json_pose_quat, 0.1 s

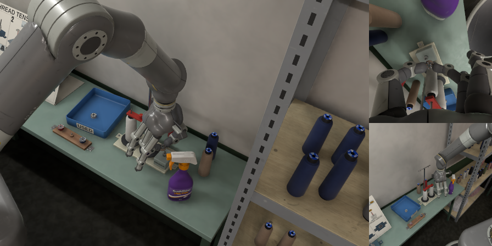R 601 48 784, 3 0 -100, -100 8 -3, 11, tips 0 -21 159, 30 95 177, 0 14 160, -30 95 176. Camera 129 -538 1642, 49 52 -70, 79 -60 10
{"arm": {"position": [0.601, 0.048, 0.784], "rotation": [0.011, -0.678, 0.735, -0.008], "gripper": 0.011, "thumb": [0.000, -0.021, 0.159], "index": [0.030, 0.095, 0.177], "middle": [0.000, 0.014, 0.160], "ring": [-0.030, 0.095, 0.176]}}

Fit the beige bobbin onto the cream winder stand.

{"arm": {"position": [0.612, 0.048, 0.781], "rotation": [0.014, -0.691, 0.723, -0.014], "gripper": 0.000, "thumb": [0.000, -0.011, 0.153], "middle": [0.000, -0.001, 0.152]}}
